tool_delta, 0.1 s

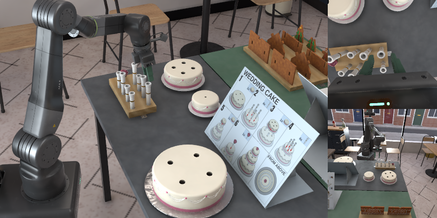R -57 958 1517, 15 99 6, 37 0 -93, 43. Base. Camera 1913, 0 60 80, 100 0 0

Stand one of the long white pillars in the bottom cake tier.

R498497514500501499500
